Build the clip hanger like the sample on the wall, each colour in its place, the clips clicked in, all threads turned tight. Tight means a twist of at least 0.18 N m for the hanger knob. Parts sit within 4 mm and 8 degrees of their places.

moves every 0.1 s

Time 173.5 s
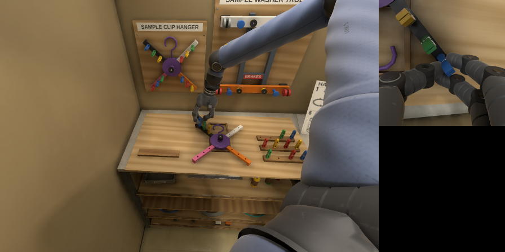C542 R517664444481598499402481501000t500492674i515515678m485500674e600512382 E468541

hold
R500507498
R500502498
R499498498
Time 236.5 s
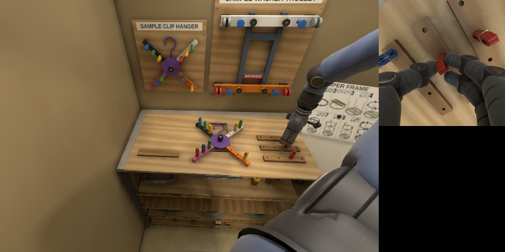C542 R622664401500600498434499425007t500484676i515513679m485514678e643489333 E468541

R499498499t500499500i500499500m500495500
R500495499t500499500m500495500
R499490499t500507497i500493497m500496498
R496483499500499500500t500521491i500483493m500488494
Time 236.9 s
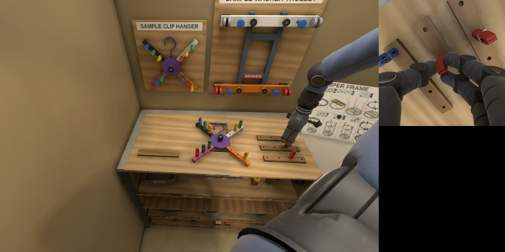C542 R622662402500600499434499425004t500484677i515512679m485508678e642487332 E468541

R491478500499497500500t500530484i500474488m500480489
R483477502499495500500t500530483i500471485m500481489
R473479505498492500500t500527485i500468484m500485492e489504519
R462485508498489501500i500468483e485509528
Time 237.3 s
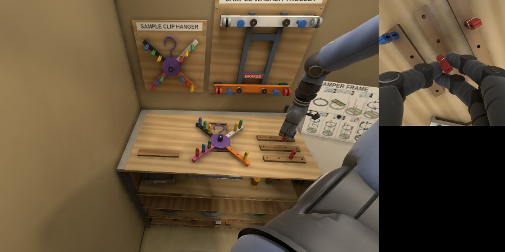C542 R616654403500600498438498421000t500490674i515513679m485499673e638481332 E468541

R453491510497487501500
R446496511496485501500i500467483
R443498511496483501500
R443500511497483501500e467517546
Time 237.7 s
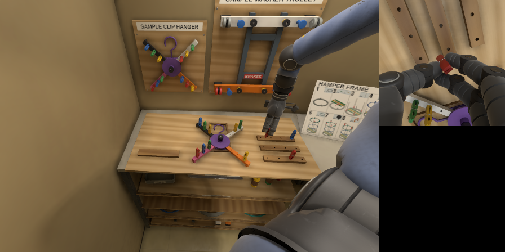C542 R596651408500600492456493410000t500490674i515513679m485499673e630483343 E468541

R444499511497484501500e460513546
R444499510497484500500
R445499511497485500500
R450500514497486501500
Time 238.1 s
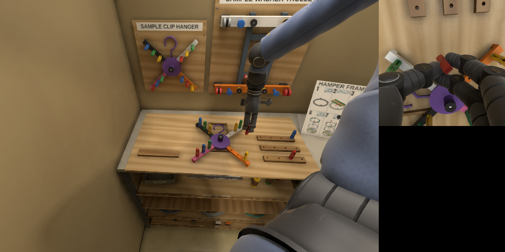C542 R570651414504599487482488402000t500490674i515513679m485499673e612482359 E468541

R457501516497488501500
R467501517498490501500
R476501516499493500500
R487501512500496500500
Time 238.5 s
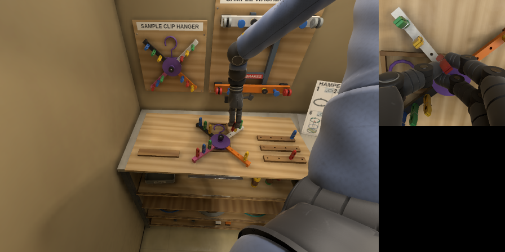C542 R556652421505599484496484401000t500490674i515513679m485499673e596483368 E468541

R495500509t500525486i500466482
R499499505
hold
hold
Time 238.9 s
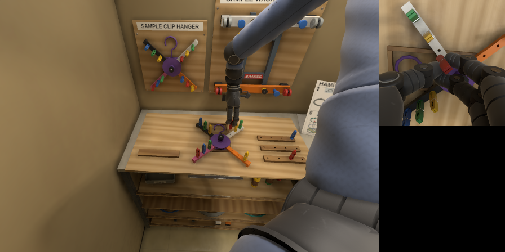C542 R554652425506599484498484401000t500490674i515513679m485499673e593484370 E468541

hold
hold
hold
R501499498
hold
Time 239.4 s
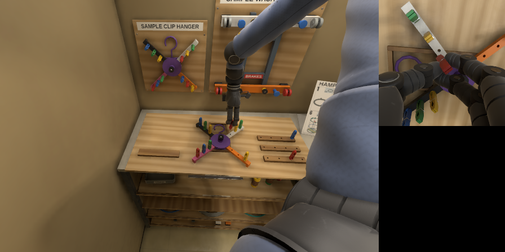C542 R554652425506599484498484401000t500490674i515513679m485499673e594484370 E468541

hold
R499500498
hold
R499501498t500525487i500466481
R500504498499501499500
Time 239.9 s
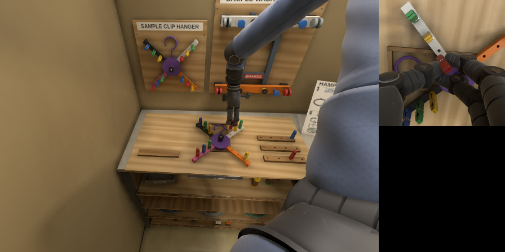C542 R554652425506599484498484401000t500490674i515513679m485499673e594484370 E468541

R501509498499501498500
R501515498499501497500
R501519497499502497500
R500519497499501499500
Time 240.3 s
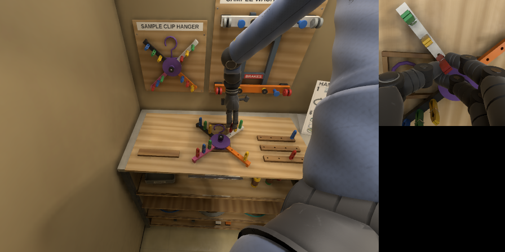C542 R555657425509598482496482402000t500490675i515513679m485499673e589488374 E468541

R500516498
R500514498i500465480
R499513498
R499514498t500528483i500470485
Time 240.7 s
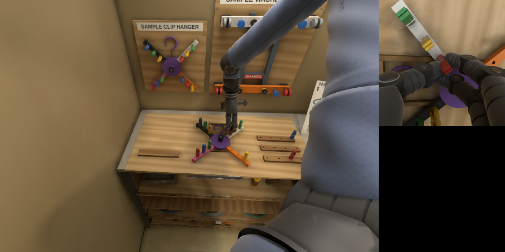C542 R555664425509598482496482402000t500490674i515513678m485499673e588491377 E468541

R499515498
hold
hold
hold
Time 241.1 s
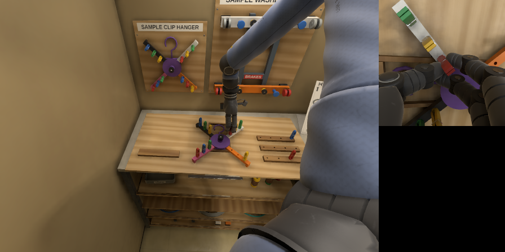C542 R555664426510598481496482402000t500493672i515515678m485500673e587492378 E468541

hold
R499508496
R499503496
R499499496
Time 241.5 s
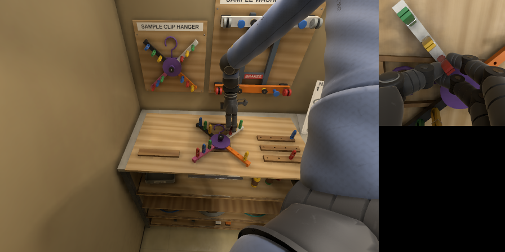C542 R555663425510598481496482402000t500492673i515515679m485500673e588491377 E468541

R499496496
R499495496
hold
hold
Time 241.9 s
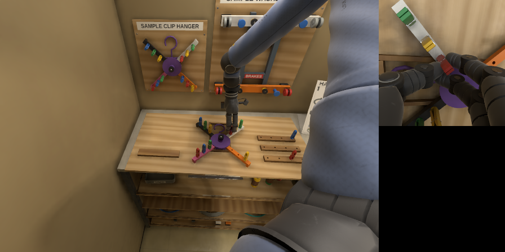C542 R555663424509598482496482402000t500491673i515514679m485499673e589490375 E468541

hold
hold
R499501498t500521489i500476489m500490494
R499503498t500507497i500492497m500496498
Rt500499500i500501500m500501500
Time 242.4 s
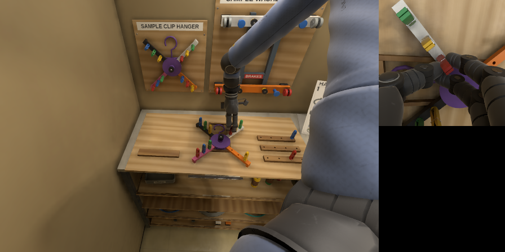C542 R555663424509598482496482402000t500491674i515514679m485500673e589491376 E468541

R499501497t500498500i500502500m500502500
R499501496t500497500i500503500m500503500
R499500496t500496500i500504500m500504501
R500496497t500487501i500509499m500517503
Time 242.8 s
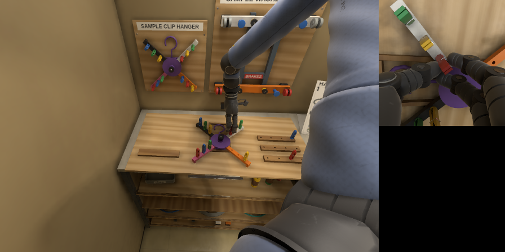C542 R555663424509598482496482402000t500487674i515517679m485502673e589491376 E468541

R500490498t500485502i500506499m500518504
R500481498t500488502m500515503
R502474497500501500500t500498502m500508502e505501498
R507470494501503500500t500502501m500504501e520504494
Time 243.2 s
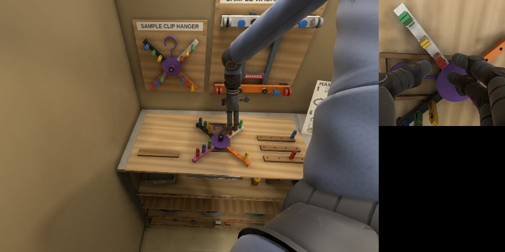C542 R555656424509598482495482402026t500473676i515524678m485520677e592487372 E468541

R515471489501504500500i500497500m500501501e526503490
R525476484501507501500t500502499i500496499m500498500
R533482479502509501500t500506498i500493498m500494499e532501482
R541490474503512500500t500502499i500498499m500498499e520490481
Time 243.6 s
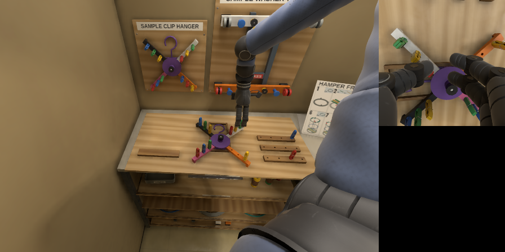C542 R565646418505599484486485402020t500477676i515520678m485519678e609483360 E468541

R546496471503513500500t500505499i500496499m500497499e505479481
R548498470503514500500t500499501i500503501m500503501e505481481
R549498470503514500500e519493479
R549499469504514501500i500503501e532504477
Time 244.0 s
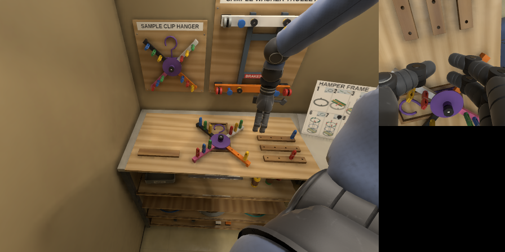C542 R586644406502599488466490406018t500479676i515520678m485520678e617471346 E468541

R550500469504514500500e534507476
R549500469504514500500e529507477
R548501470503514499500e525506479
R543504472503512499500e521509485
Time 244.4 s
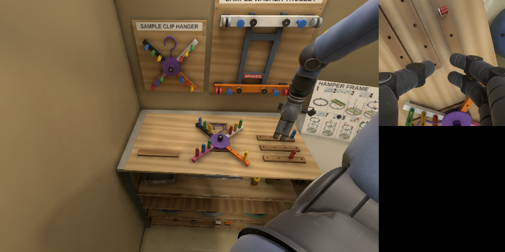C542 R606645393499600495447495416020t500478676i515521678m485520678e629468328 E468541

R537508476503511499500
R529511481502509499500e522520497
R521512486501506499500e521524503
R512512492501503499500
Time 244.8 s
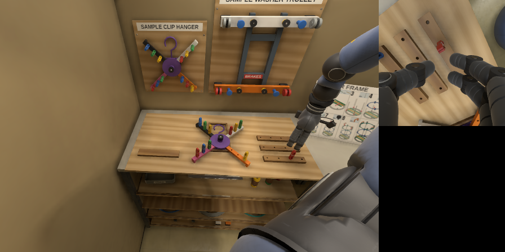C542 R619649385498600498436497423020t500478676i515521678m485520678e638471320 E468541

R505510496
R500505498
R499501498
hold
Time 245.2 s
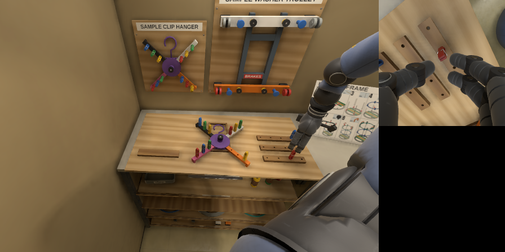C542 R621653384499600499435498424020t500478676i515521678m485520678e639472320 E468541

hold
R500505499
R500512500500501499500
R500520500499501499500
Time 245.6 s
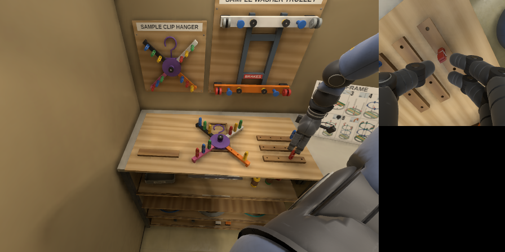C542 R621654384499600499435498424020t500478676i515521678m485520678e640475323 E468541

R499524500t500503500i500496500m500495500
R499522499t500504500i500495500
R499515499t500504500i500495500m500494500
R499506498t500504500i500495500m500494500
